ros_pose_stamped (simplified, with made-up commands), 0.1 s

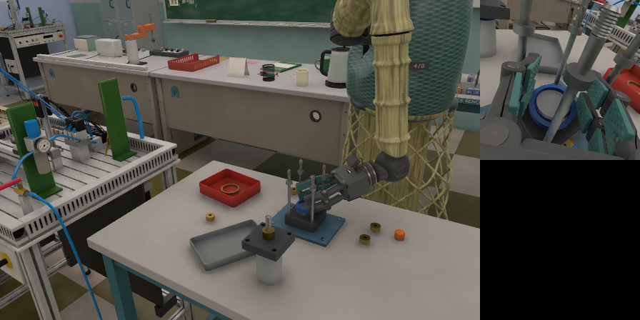R 711 -321 83, 38 -89 -24, -92 -40 0, 55. Base. Camera 1600 -281 607, -88 -21 -43, -21 98 -5
pose: {position: {x: 0.7109, y: -0.3211, z: 0.0829}, orientation: {x: 0.659, y: -0.432, z: 0.514, w: 0.339}}
gripper: {position: 0.0546}
base: {forward: 0.0000, left: 0.0000, turn_left: 0.000}

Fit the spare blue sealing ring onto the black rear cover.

pose: {position: {x: 0.7111, y: -0.3227, z: 0.0786}, orientation: {x: 0.659, y: -0.433, z: 0.514, w: 0.338}}
gripper: {position: 0.0551}
base: {forward: -0.0001, left: 0.0000, turn_left: 0.000}
